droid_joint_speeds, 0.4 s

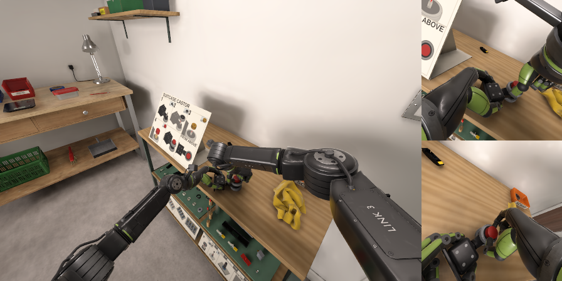R joints 86 11 -106 67 -118 94 -55, 586 -129 41, 0 1 -100, 41 -91 0, 14, tips 18 27 106, 18 66 107, 6 45 63, -11 43 56, -22 42 51. L joints 41 13 -44 69 68 -35 29, 595 -56 29, -7 -83 -56, -99 11 -3, 45, tips 20 -17 124, 25 -78 125, 8 -77 125, -10 -43 56, -22 -41 51. Torso joints 389. Base. Camera 108 -2 577, 83 -2 -56, -3 -100 0

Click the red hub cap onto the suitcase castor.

[0.04, 0.01, 0.01, 0.04, 0.02, 0.04, 0.00, 0.82, -0.003, -0.046, 0.017, -0.007, 0.044, 0.018, 0.000, 0.000, 0.000, 0.000, 0.000, 0.000, 0.000, 0.000, 0.000, 0.01, 0.02, 0.00, 0.08, -0.06, -0.04, 0.10, 0.67, -0.005, 0.114, 0.059, 0.009, -0.067, 0.021, 0.006, -0.061, 0.024, 0.000, 0.000, 0.000, 0.000, 0.000, 0.000, 0.000, 0.000, 0.000, 0.000]
